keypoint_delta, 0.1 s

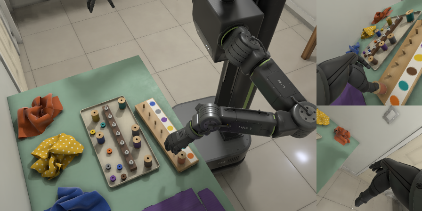R -247 817 1169, 0 100 0, -96 0 -29, 81, tips 13 -10 103, 18 89 104, 3 90 105, -11 90 102, -24 88 86. L 65 961 551, 0 100 0, 98 0 19, 29, tips 13 -10 104, 13 -68 105, 5 -36 59, -9 -35 52, -18 -34 47. Base. Camera 1065, 0 79 61, 100 0 0

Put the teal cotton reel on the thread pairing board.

R499500500 L448490534504499501495499499t500501500i499499500m500500504r500500501l500500501 B500500500
